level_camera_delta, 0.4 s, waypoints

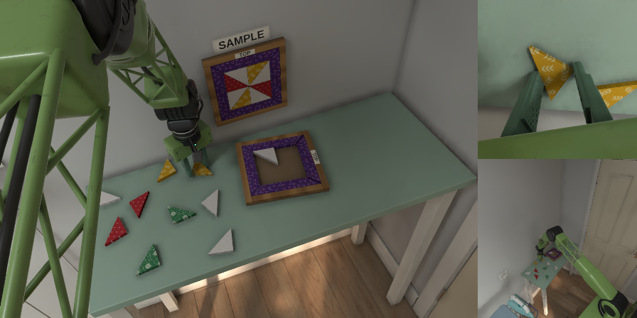R -204 751 659, 0 100 0, -79 0 -61, 40. Base. Camera 759, -9 74 67, 99 12 0

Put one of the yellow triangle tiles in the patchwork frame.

R501498499500500500461 B500500500
